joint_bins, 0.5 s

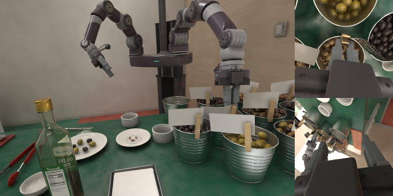R joints 3 33 21 96 61 56 -14, 456 -45 271, -3 73 -68, -61 -55 -57, 72. L joints 46 58 19 52 8 40 -20, 479 592 169, 21 9 -97, 52 -85 3, 12. Torso joints 768. Camera 1052 690 376, -75 -60 -29, -61 79 -7

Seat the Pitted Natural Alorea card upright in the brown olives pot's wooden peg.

128 128 128 128 128 128 128 197 128 127 128 128 128 129 128 25 128
